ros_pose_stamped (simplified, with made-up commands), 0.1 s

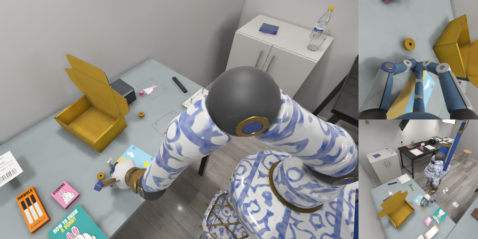R 592 255 24, 78 -2 -62, 29 -88 39, 5, tips 0 -14 145, 2 1 139, -11 9 146. Base. Camera 257 358 651, 33 -53 -78, -84 -55 2
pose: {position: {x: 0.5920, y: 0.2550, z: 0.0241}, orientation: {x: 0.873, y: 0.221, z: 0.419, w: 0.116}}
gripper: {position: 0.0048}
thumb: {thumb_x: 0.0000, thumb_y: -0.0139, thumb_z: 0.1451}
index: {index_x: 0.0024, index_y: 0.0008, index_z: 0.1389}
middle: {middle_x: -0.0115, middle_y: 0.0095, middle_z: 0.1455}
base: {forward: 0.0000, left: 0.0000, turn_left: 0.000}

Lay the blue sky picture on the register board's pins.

pose: {position: {x: 0.5923, y: 0.2553, z: 0.0485}, orientation: {x: 0.873, y: 0.221, z: 0.419, w: 0.116}}
gripper: {position: 0.0000}
thumb: {thumb_x: 0.0000, thumb_y: 0.0011, thumb_z: 0.1371}
index: {index_x: -0.0051, index_y: -0.0012, index_z: 0.1359}
middle: {middle_x: 0.0055, middle_y: -0.0100, middle_z: 0.1315}
base: {forward: -0.0001, left: -0.0002, turn_left: 0.000}
